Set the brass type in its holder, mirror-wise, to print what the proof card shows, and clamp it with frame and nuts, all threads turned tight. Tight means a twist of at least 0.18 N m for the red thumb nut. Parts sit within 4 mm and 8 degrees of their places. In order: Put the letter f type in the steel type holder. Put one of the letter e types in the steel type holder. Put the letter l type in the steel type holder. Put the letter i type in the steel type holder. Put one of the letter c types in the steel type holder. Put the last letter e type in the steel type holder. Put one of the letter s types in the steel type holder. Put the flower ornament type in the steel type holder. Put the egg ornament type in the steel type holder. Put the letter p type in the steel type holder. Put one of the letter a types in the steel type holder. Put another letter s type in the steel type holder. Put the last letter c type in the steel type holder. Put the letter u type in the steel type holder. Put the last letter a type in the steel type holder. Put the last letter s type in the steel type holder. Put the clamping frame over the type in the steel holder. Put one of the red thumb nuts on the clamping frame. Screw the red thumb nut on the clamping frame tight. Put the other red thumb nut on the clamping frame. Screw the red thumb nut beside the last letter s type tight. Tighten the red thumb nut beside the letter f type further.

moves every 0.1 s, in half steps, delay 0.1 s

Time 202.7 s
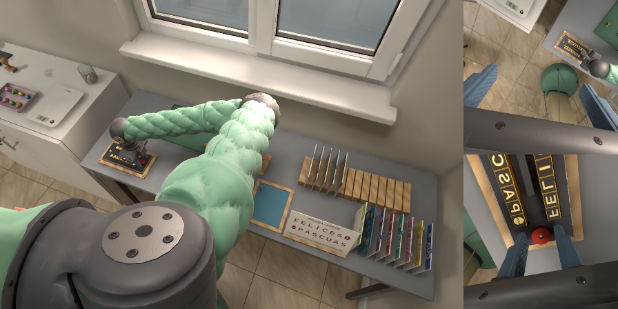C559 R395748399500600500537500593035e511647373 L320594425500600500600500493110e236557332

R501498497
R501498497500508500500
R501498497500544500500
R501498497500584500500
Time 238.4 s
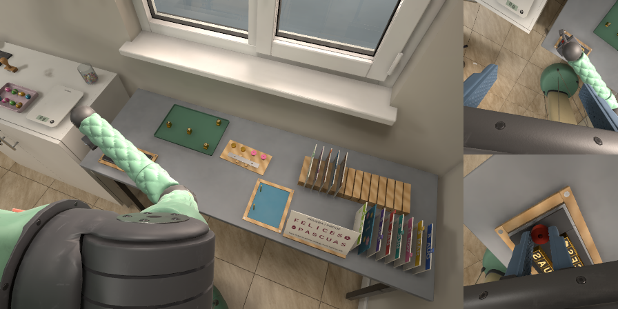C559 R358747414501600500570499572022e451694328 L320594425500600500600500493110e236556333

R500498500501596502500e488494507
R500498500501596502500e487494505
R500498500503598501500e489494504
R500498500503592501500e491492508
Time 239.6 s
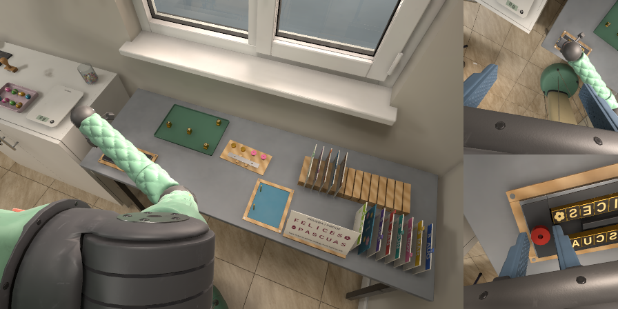C559 R358748414500600500593500462035e451694328 L320594425500600500600500493110e236556333

R501492497
R501486497
R501482497500482500500
R501488497500440500500
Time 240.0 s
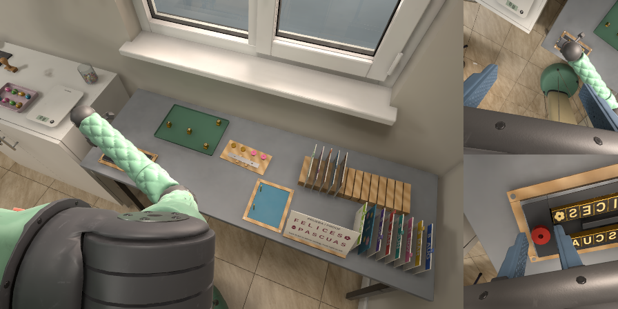C559 R357747414500600500593500462035e451694328 L320594425500600500600500493110e236556333

R502494499500404500500e532468560
R504498500500390500500
R504498500500388500500
R503498498500386500500
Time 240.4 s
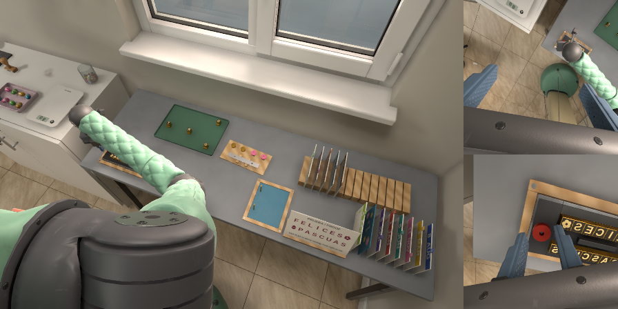C559 R357745414500600501598499521035e459690337 L320594425500600500600500493110e236556333

R501496497498388501500
R502496499498388501500
R502494499500386500500e513450559
R503496498500388500500
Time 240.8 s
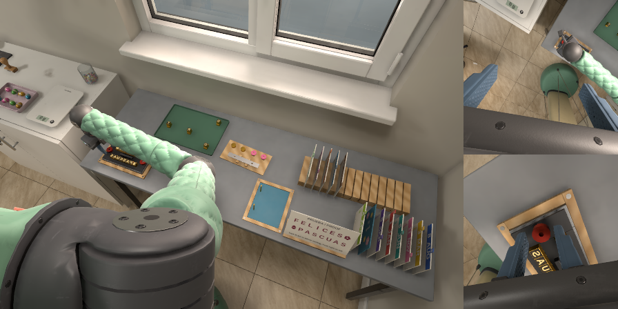C559 R357746414500600500549500587035e466683348 L320594425500600500600500493110e236556332

R503496498499388498500
R501496497499386498500
R500496500500388500500
R502496499498388501500
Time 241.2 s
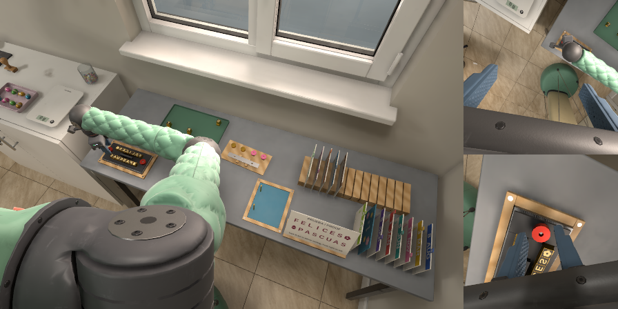C559 R357746414501600501468500595035e470673359 L320594425500600500600500493110e236556332

R502496496498388501500
R502496496500386500500
R502496496500388500500e490454538
R502496499500386500500
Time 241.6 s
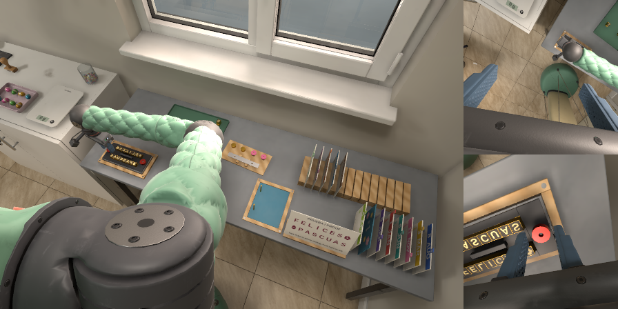C559 R357746414500600500409500541035e473664367 L320594425500600500600500493110e236556332

R502496499500386500500
R501496497500388500500
R501496497500386500500
R501496497500386500500
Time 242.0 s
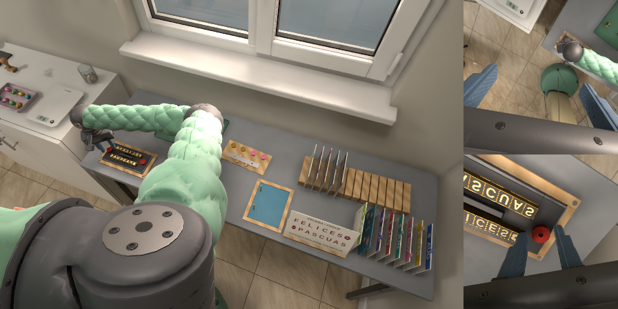C559 R357746414500600501409500459035e473655374 L320594425500600500600500493110e236556332

R502498499499406498500
R502506499500450500500
R503510498500486500465
R502506496
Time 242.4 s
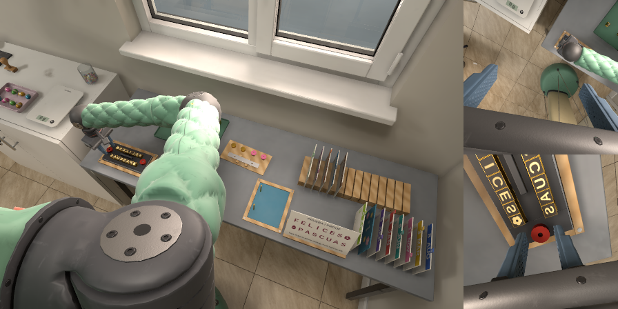C559 R357746414500600501452501412035e472649377 L320594425500600500600500493110e236556332

hold
hold
R501498497500516500500
R501498497501560502500e489518488
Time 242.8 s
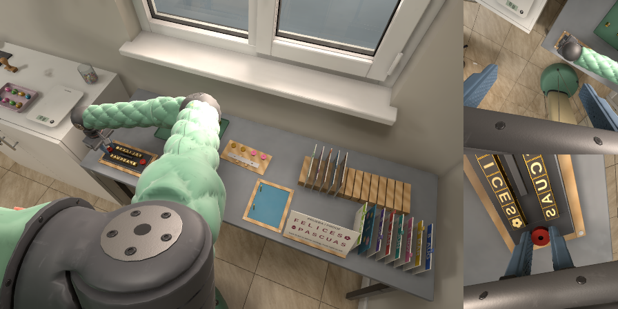C559 R357748414500600501452501412023e471650377 L320594425500600500600500493110e236556332

R501498497501596502500
R501498497499612503500
R501498497499614503500
R501498497500614500500
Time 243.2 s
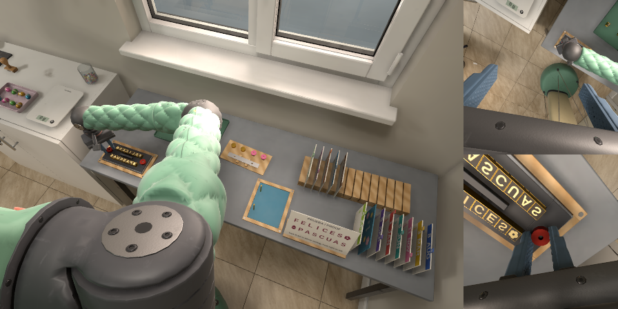C559 R357748414500600501407500463023e472657372 L319594425500600500600500493110e236556332

R501498497500614500500
R501498497501614502500
R501498497501614502500e481538467
R501498497499616503500
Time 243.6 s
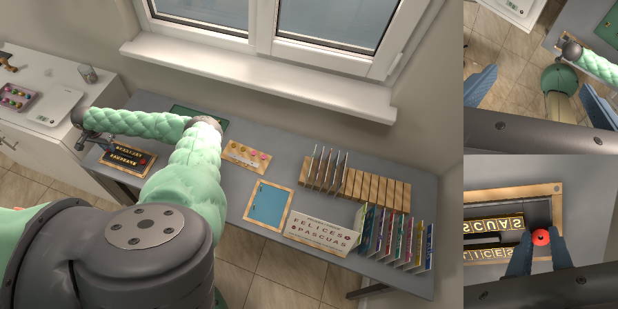C559 R357748414501600501406500534022e472664367 L320594425500600500600500493110e236556332

R501498497499614503500
R501498497501614502500
R501498497501612502500
R501498497501614502500
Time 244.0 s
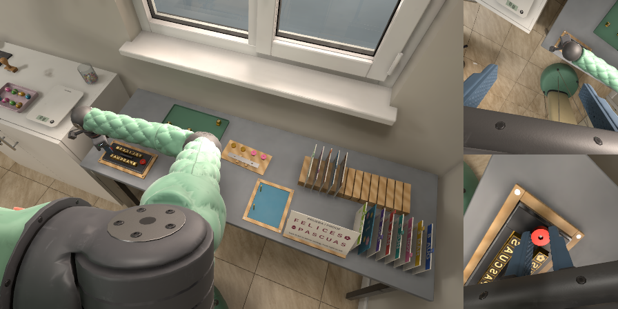C559 R357748414500600500463500593022e470673359 L320594425500600500600500493110e236556332

R501498497501612502500
R501498497499612503500e463534459
R501498497499616503500
R501498497501616502500
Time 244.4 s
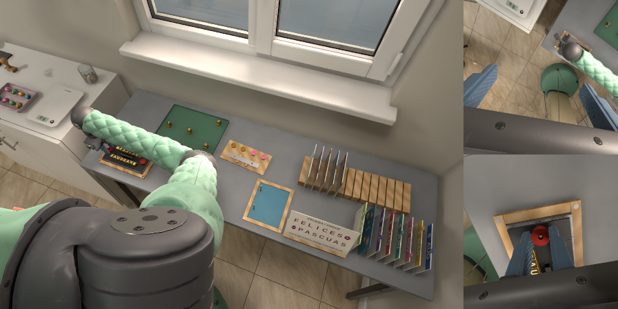C559 R357748414500600501544499590022e467682349 L319594425500600500600500493110e236556332

R501498497498614501500
R501498497499616503500e449528455
R501498497501612502500
R501498497501614502500
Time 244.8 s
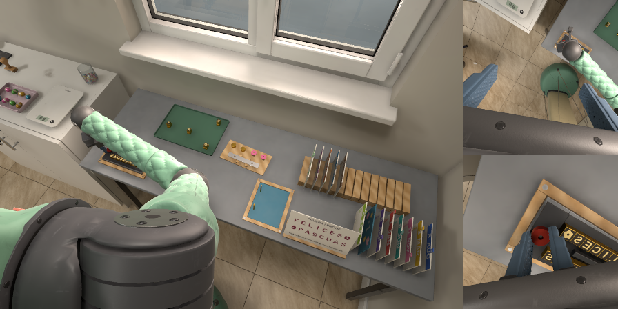C559 R358748414500600500596499527022e460689338 L319594425500600500600500493110e236556332

R501498497499596503500
R501498497499554503500
hold
hold
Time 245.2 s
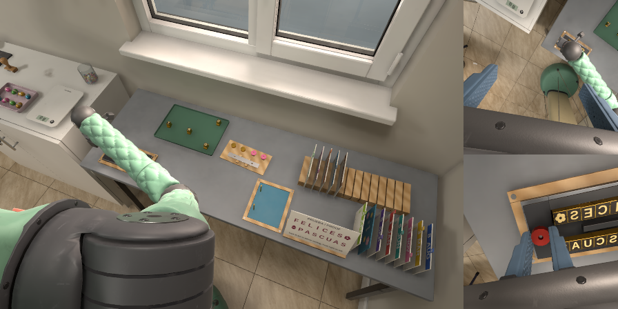C559 R358748414500600500593500463022e452694329 L319594425500600500600500493110e236556333

R501498497500500500513
hold
hold
hold
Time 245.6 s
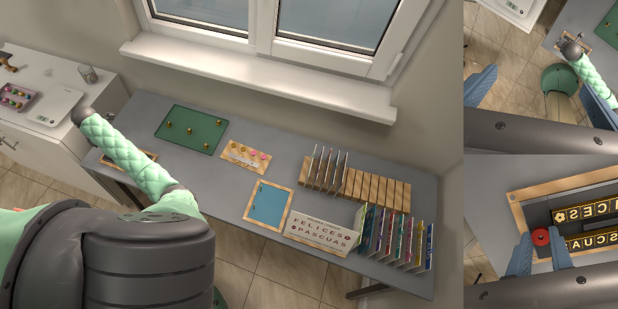C559 R358748414500600500592500462026e451694329 L320594425500600500600500493110e236556333

R501494497
R501488497
R502480499501496502500
R502482499501462502500e512482533
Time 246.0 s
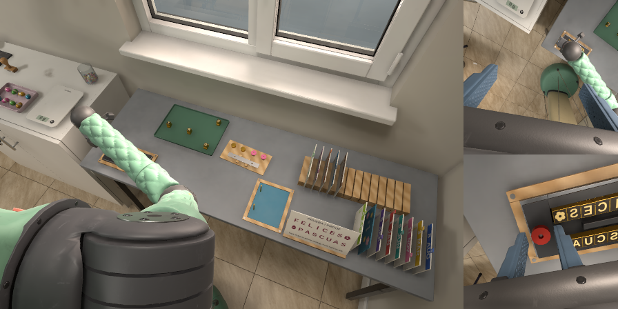C559 R357748414500600500593500462035e451694328 L319594425500600500600500493110e236556333

R503490498500418500500e527470556
R504496500499394498500e532464565
R502498499500388500500
R502498499500388500500
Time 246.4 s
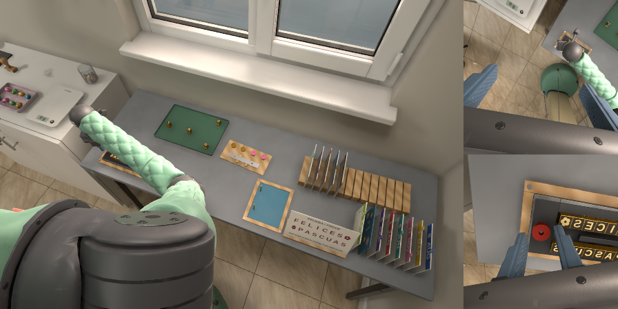C559 R357746414500600500599500512035e458690337 L320594425500600500600500493110e236556333

R502496496500388500500
R503496498500388500500
R502496499500386500500e515450558
R502496499499386498500
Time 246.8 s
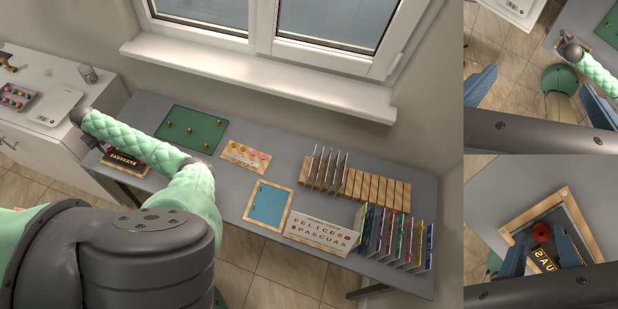C559 R357746414500600501558499581035e466683347 L320594425500600500600500493110e236556332

R503496498499388498500
R501496497498388501500
R502496499498388501500
R502496499500388500500
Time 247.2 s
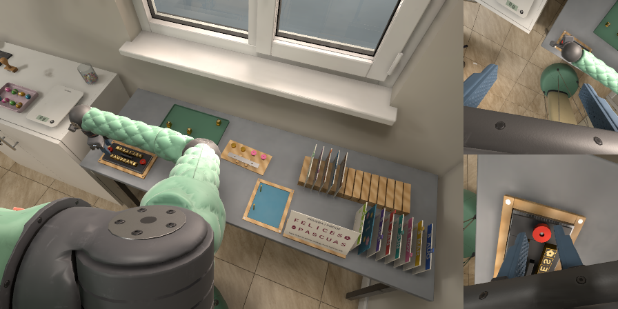C559 R357746414500600501478499598035e470674358 L320594425500600500600500493110e236556332

R502496499500386500500
R503496498500386500500
R503496498500388500500e491454540
R501496497500388500500
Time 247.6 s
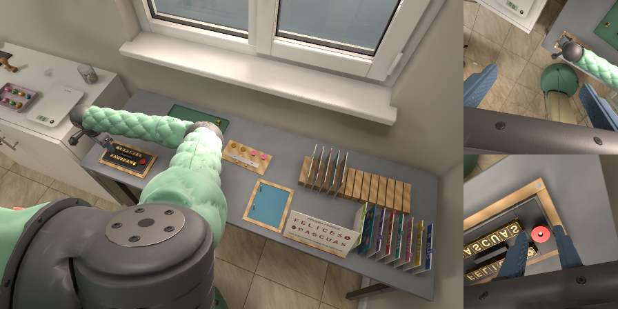C559 R357746414500600501413500550035e473665366 L320594425500600500600500493110e236556332

R501494497500388500500
R501496497500386500500
R502496499500386500500
R501496497499386498500
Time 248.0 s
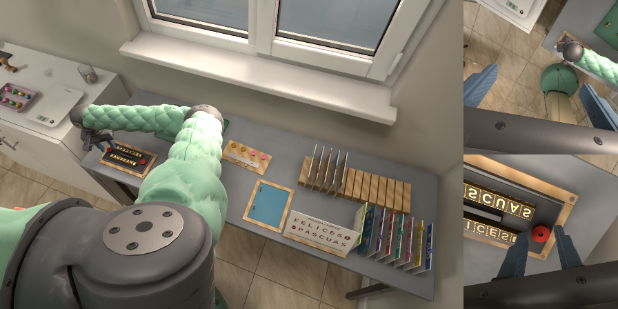C559 R357746414500600501405500469035e473656373 L320594425500600500600500493110e236556332

R501496497499390498500
R501504497500422500500
R503512498500468500465
R502510496
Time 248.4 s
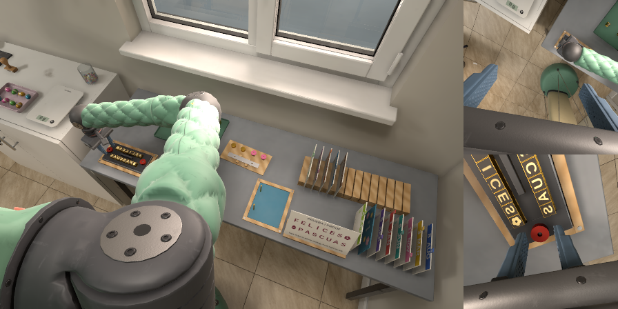C559 R357746414500600501451501413035e472649378 L320594425500600500600500493110e236556332

hold
hold
R501498497499504503500
R501498497499538503500e486512492
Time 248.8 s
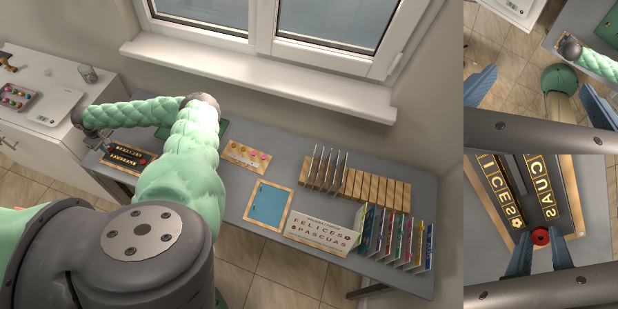C559 R357748414501600501453501412023e471649377 L320594425500600500600500493110e236556332

R501498497500582500500
R501498497500606500500
R501498497501612502500
R501498497501614502500
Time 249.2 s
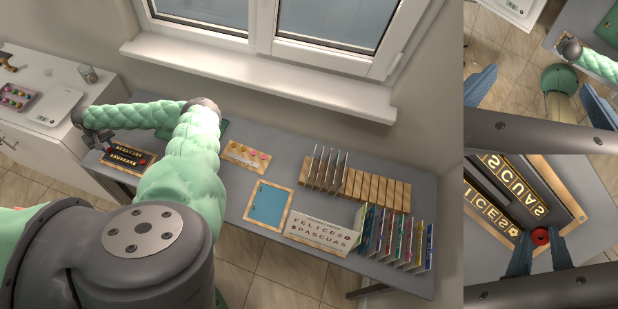C559 R357748414500600500417500445023e472653375 L320594425500600500600500493110e236556332

R501498497501614502500
R501498497499614503500
R501498497499614503500e482538469
R501498497499614503500
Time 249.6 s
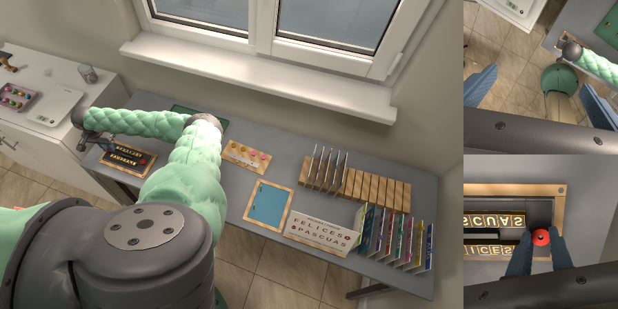C559 R357748414500600501403500525022e472663368 L320594425500600500600500493110e236556332

R501498497501614502500
R501498497500616500500
R501498497501614502500
R500498496501614502500
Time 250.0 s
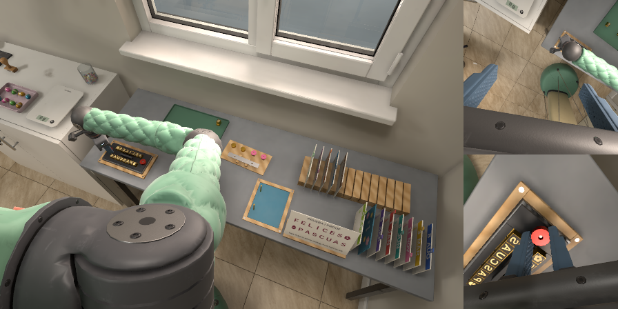C559 R357748414501600501454500589022e471671361 L320594425500600500600500493110e236556332

R501498497499616503500
R501498497499612503500e466534460
R501498497501616502500
R501498497501616502500
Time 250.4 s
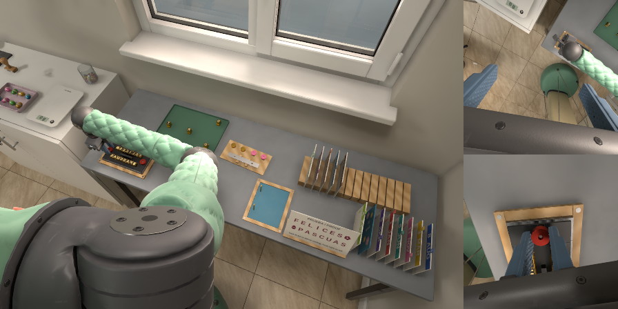C559 R358748414500600501535499594022e467680351 L320594425500600500600500493110e236556332

R501498497499614503500
R501498497499612503500
R501498497499614503500e450526457
R501498497499614503500
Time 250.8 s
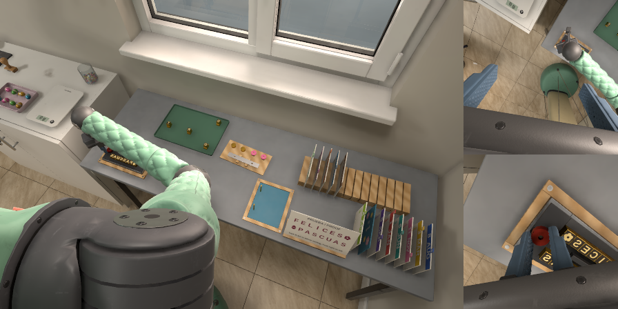C559 R358748414500600501593499537022e461688340 L319594425500600500600500493110e236556332

R501498497501612502500
R501498497501576502500
R501498497499532503500
hold
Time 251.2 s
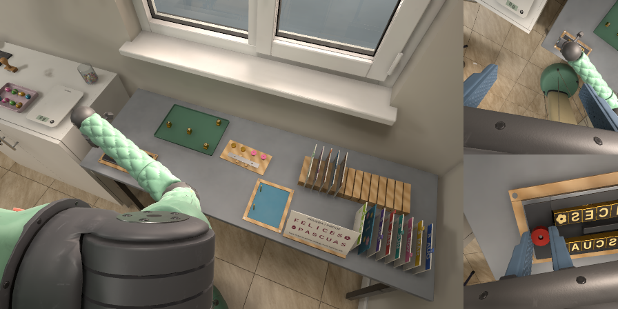C559 R358748414501600501593500463022e452694329 L320594425500600500600500493110e236556333

hold
R501498497500500500513
hold
hold
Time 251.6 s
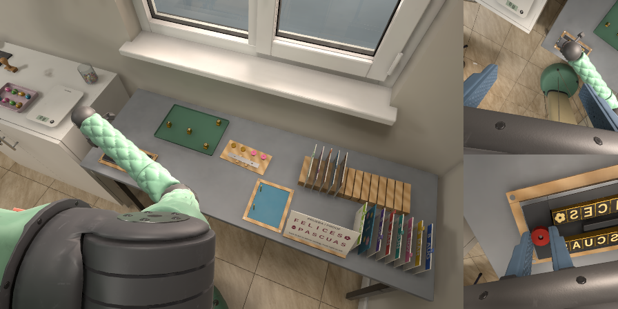C559 R358748414500600500593500462022e452694329 L320594425500600500600500493110e236556333

hold
R501492497
R503482498
R503478498500482500500
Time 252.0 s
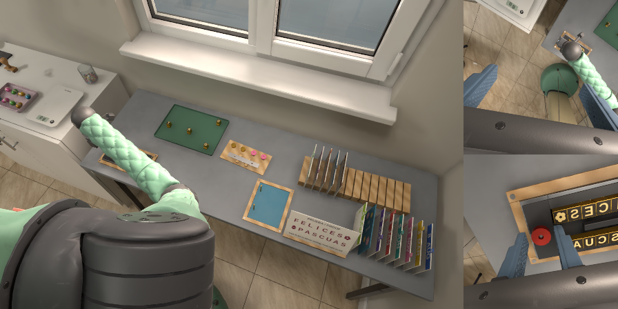C559 R357748414500600500593500462035e452694329 L319594425500600500600500493110e236556333

R502484499500440500500e519476545
R502494499500404500500e530466561
R503496501500388500500
R502498499500388500500
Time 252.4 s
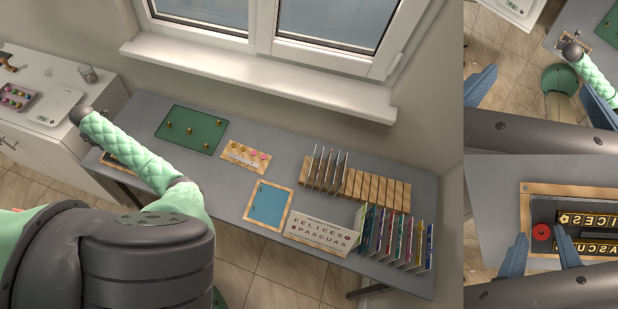C559 R357746414500600500600500501035e458691336 L320594425500600500600500493110e236556333

R502498499500390500500
R503496498500388500500
R503494498500386500500e519452561
R502496499500384500500
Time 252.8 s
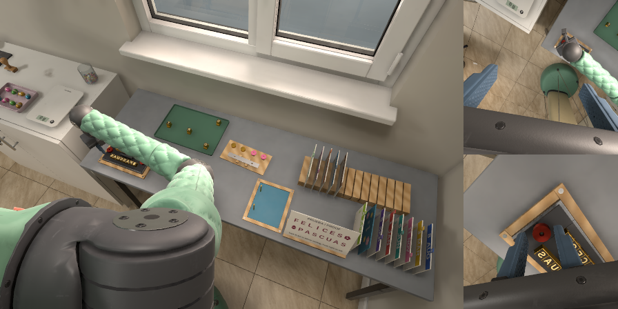C559 R357746414500600501567499574035e465684346 L320594425500600500600500493110e236556332

R502496499499386498500
R501496497497388499500
R501496497498386501500
R503496498500386500500
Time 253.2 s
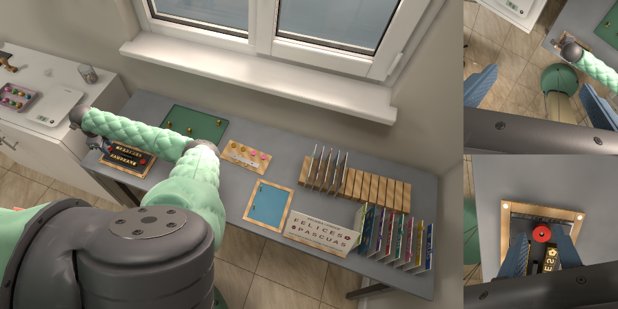C559 R357746414501600501489500599035e470674357 L320594425500600500600500493110e236556332

R503496498500388500500
R502496499500386500500
R501496497500390500500e490454538
R501496497500386500500
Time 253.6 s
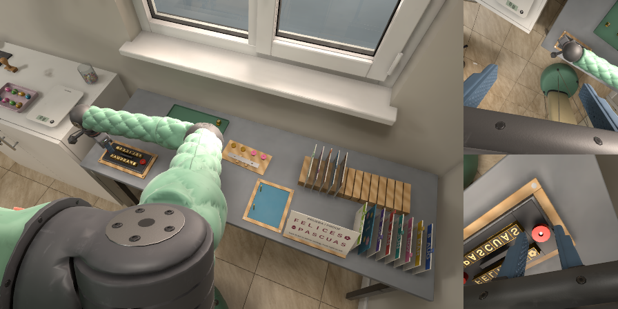C559 R357746414500600501419500559035e472666366 L320594425500600500600500493110e236556332

R502496499500386500500
R501496497499386498500
R501494497499384498500
R502496496498388501500
